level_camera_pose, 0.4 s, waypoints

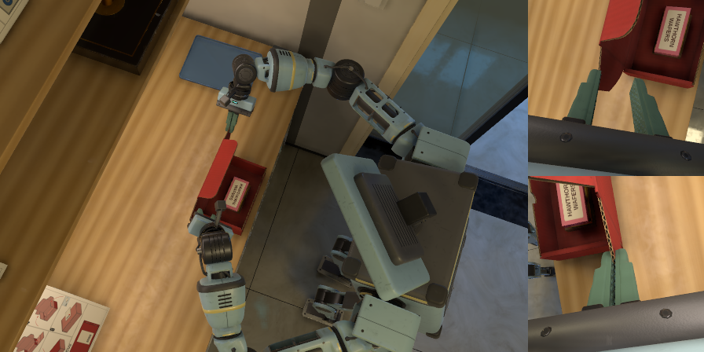R -9 1407 665, -19 83 -53, -94 0 33, 2. L -69 1329 351, -17 78 59, 87 40 -28, 32. Base. Camera 1591, 7 94 34, 100 -7 0
R498852416481583447406500533002 L483832338483578559587540472032 B500500500

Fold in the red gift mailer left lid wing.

R498852416482583447406500533000 L472839339516583553595502468032
